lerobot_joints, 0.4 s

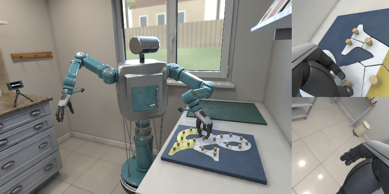R joints 69 147 -90 137 -106 29 -147, 198 -540 122, -5 0 -100, 88 -47 -5, 96, tips 15 -12 123, 21 106 124, 4 106 125. L joints 73 34 -71 97 32 -91 83, 590 201 50, 0 0 -100, -89 -45 0, 10, tips 15 -30 125, 15 -65 126, 7 -45 66. Torso joints 260. Base. Camera 1316 -299 527, -93 24 -28, 26 96 -4
{"right_j1.pos": 69.1, "right_j2.pos": 146.8, "right_j3.pos": -89.7, "right_j4.pos": 137.2, "right_j5.pos": -106.3, "right_j6.pos": 29.1, "right_j7.pos": -146.9, "right_grip.pos": 100, "right_thumb_x.pos": 15.0, "right_thumb_y.pos": -12.0, "right_thumb_z.pos": 123.1, "right_index_x.pos": 21.2, "right_index_y.pos": 105.6, "right_index_z.pos": 124.2, "right_middle_x.pos": 4.1, "right_middle_y.pos": 106.3, "right_middle_z.pos": 125.3, "left_j1.pos": 73.3, "left_j2.pos": 34.4, "left_j3.pos": -71.3, "left_j4.pos": 97.0, "left_j5.pos": 32.2, "left_j6.pos": -91.5, "left_j7.pos": 82.8, "left_grip.pos": 10, "left_thumb_x.pos": 15.4, "left_thumb_y.pos": -30.0, "left_thumb_z.pos": 125.1, "left_index_x.pos": 15.3, "left_index_y.pos": -64.5, "left_index_z.pos": 125.7, "left_middle_x.pos": 6.8, "left_middle_y.pos": -44.6, "left_middle_z.pos": 65.8, "t1.pos": 259.7, "forward.pos": 0.0, "left.pos": 0.0, "turn_left.pos": 0.0}

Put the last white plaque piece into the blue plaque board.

{"right_j1.pos": 69.1, "right_j2.pos": 146.8, "right_j3.pos": -89.7, "right_j4.pos": 137.3, "right_j5.pos": -106.4, "right_j6.pos": 29.1, "right_j7.pos": -146.8, "right_grip.pos": 100, "right_thumb_x.pos": 15.0, "right_thumb_y.pos": -12.0, "right_thumb_z.pos": 123.1, "right_index_x.pos": 21.2, "right_index_y.pos": 105.6, "right_index_z.pos": 124.3, "right_middle_x.pos": 4.0, "right_middle_y.pos": 106.3, "right_middle_z.pos": 125.3, "left_j1.pos": 78.6, "left_j2.pos": 36.8, "left_j3.pos": -68.4, "left_j4.pos": 102.2, "left_j5.pos": 37.9, "left_j6.pos": -98.0, "left_j7.pos": 81.1, "left_grip.pos": 24, "left_thumb_x.pos": 15.4, "left_thumb_y.pos": -18.6, "left_thumb_z.pos": 124.0, "left_index_x.pos": 15.2, "left_index_y.pos": -74.9, "left_index_z.pos": 125.1, "left_middle_x.pos": 5.9, "left_middle_y.pos": -42.3, "left_middle_z.pos": 71.2, "t1.pos": 259.8, "forward.pos": 0.0, "left.pos": 0.2, "turn_left.pos": 0.0}
